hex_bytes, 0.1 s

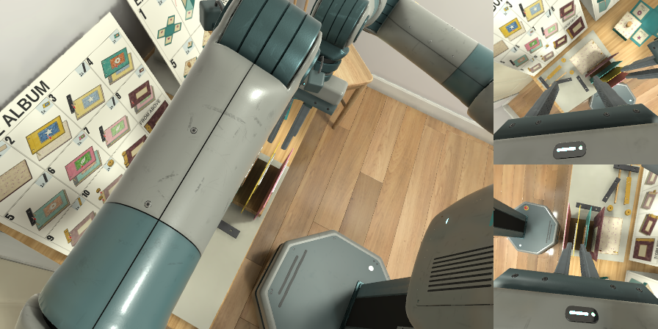R 143 553 322, -14 95 -27, -89 0 46, 20. L -5 433 225, -17 98 14, 84 7 54, 88. Base. Camera 732, 12 90 42, 99 -13 0

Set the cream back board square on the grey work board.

7FB8017FF800800800D7F8B587E87A7D57D68D6500800800800
